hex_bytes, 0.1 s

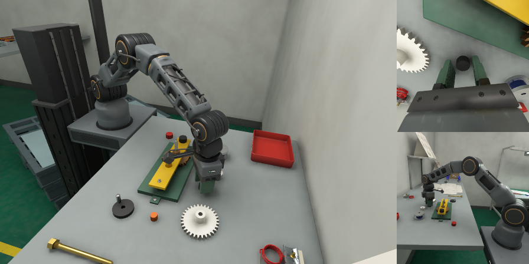R 39 457 458, -1 100 0, -28 0 96, 38. Base. Camera 482, 3 53 85, 100 -5 0

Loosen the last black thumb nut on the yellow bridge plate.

8108707377F980288E8DA800800800
